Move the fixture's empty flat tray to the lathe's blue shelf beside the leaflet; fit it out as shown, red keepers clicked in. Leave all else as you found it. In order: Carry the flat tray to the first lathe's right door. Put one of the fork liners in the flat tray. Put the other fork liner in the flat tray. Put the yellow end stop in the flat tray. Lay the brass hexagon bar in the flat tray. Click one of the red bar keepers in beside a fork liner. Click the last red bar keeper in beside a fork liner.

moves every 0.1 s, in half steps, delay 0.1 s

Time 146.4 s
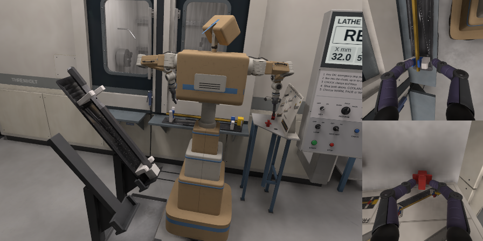C524 R697669692508600497535500594027t500478646i500522646e684569649 L495657720523594526482531407038t500528646i500473647e430571686

R499500498t500505500i500496500
Rt500505500i500495500
R499500498t500505500
Rt500505500i500495500
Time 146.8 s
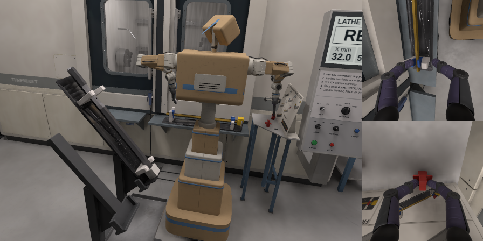C524 R697669692508600497535500594016t500485646i500517646e683569649 L495657720523594526482531407038t500528646i500473647e430571686

R498500497t500504498i500494498
Rt500513494i500480491
R500496497t500521488i500468482
R500484497t500524487i500466480
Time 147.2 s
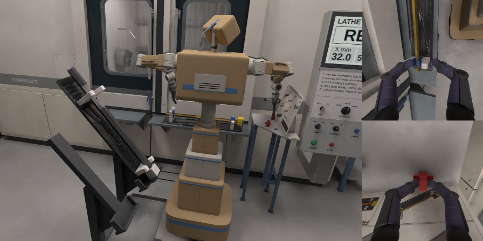C524 R697670692508600497535500594011t500487646i500515646e683570649 L495657720523594526482531407038t500528646i500473647e430571686

R499470498i500466480
R496450498
R494434499
R482436503498498501500
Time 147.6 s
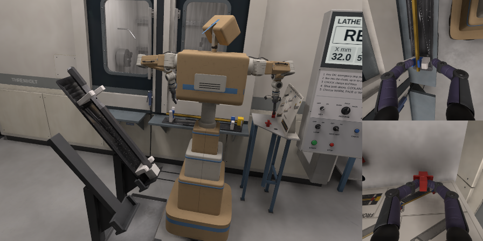C524 R697664692508600497535500594009t500488645i500514646e685567648 L495657720523594526482531407038t500528646i500473647e430571686

R466446508
R439470518500496500500
R416496525500496500500
R397516529500494500500e467506550
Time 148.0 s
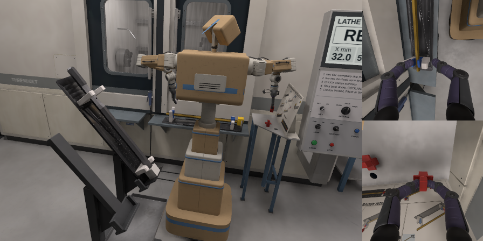C524 R690654694508600497533500594009t500488645i500514646e685562648 L495657720523594526482531407038t500528646i500473647e430571686

R384528535500494500500
R379534535500494500500
R378536534498492501500
R378534534500492503500
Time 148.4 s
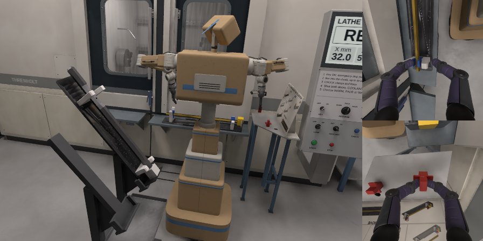C524 R667659702509600497529500596009t500488645i500514646e676565659 L495657720523594526482531407038t500528646i500473647e430571686

R384532535501494502500
R380534537503494500500e408528561
R385532533501492502500e402526556
R397528529501494502500e405526543
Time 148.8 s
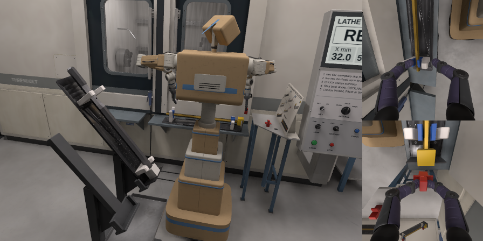C524 R641667710509600497524501597009t500488645i500514646e660571673 L495657720523594526482531407038t500528646i500473647e430571686

R411526524502494499500
R436518518
R460510510501498502500
R485502504501498502500
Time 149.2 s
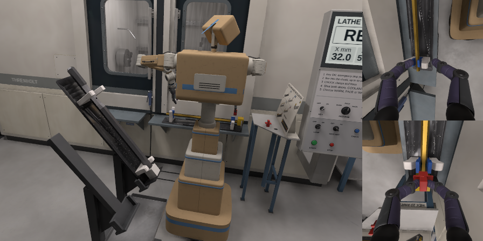C524 R622673716509600497520501598009t500488645i500514646e642576680 L494657720523594526482531407038t500528646i500473647e430571686

R497498500
hold
hold
hold
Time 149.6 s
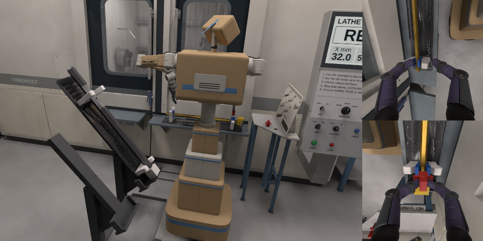C524 R620674717509600498519501598009t500488645i500514646e640577680 L494657720523594526482531407038t500528646i500473647e430571686

hold
hold
R505496496
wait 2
R502498496
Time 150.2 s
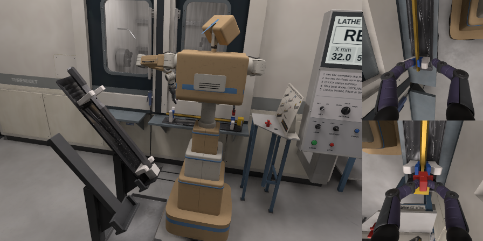C524 R620674717509600498519500598009t500488645i500514646e640577680 L494657720523594526482531407038t500528646i500473647e430571686

hold
R502502496
R502508496502502499500
R502518493502504499500
R502528493502504499500
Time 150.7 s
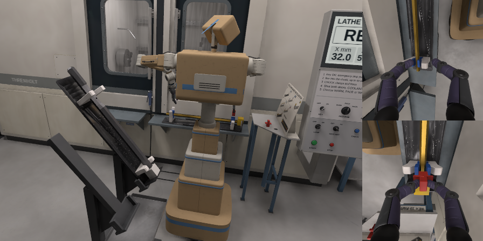C524 R620675717509600498520500598009t500488645i500514646e640578680 L494657720523594526482531407038t500528646i500473647e430571686

R502532496
R500530497
R502526496
R502526496
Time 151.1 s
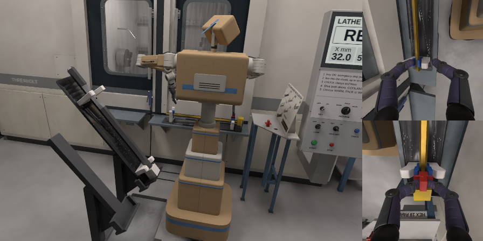C524 R620682716510600498522500598009t500488645i500514646e637582679 L494657720523594526482531407038t500528646i500473647e430571686

R502520496
R502518496
R502520496
R502522496
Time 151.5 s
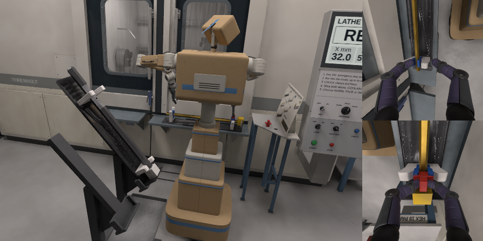C524 R620685716510600499522499598009t500488645i500514645e635585679 L494657720523594526482531407038t500528646i500473647e430571686

R502522496
hold
hold
R502516496
R502512496
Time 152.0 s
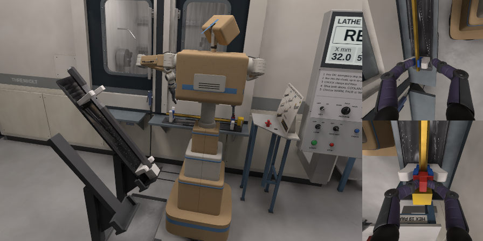C524 R620686716509600498522500598009t500488644i500514645e634585679 L494657720523594526482531407038t500528646i500473647e430571686

R502506496
R502498496
R501494494
R501490494
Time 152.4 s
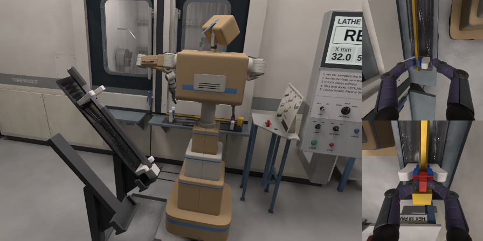C524 R620685716509600498522500598009t500488645i500514645e635585679 L494657720523594526482531407038t500528646i500473647e430571686

hold
hold
Rt500518491i500473486
R502494496t500506498i500490497
